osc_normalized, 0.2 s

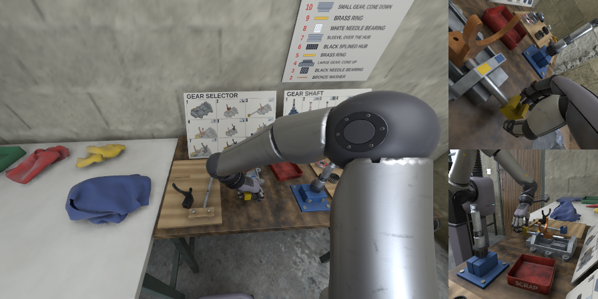R 414 -111 49, 0 0 -100, 0 -100 0, 34, tips 13 16 105, 17 62 105, 3 62 105, -10 64 102. Base. Camera 134 -7 519, 75 -6 -66, -7 -100 0

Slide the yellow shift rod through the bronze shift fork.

[-0.009, 0.008, -0.010, -0.013, 0.000, -0.014, 0.37, 0.001, 0.032, 0.002, 0.000, -0.031, 0.000, 0.000, -0.020, 0.000, 0.000, -0.033, 0.000, 0.000, 0.000, 0.000]
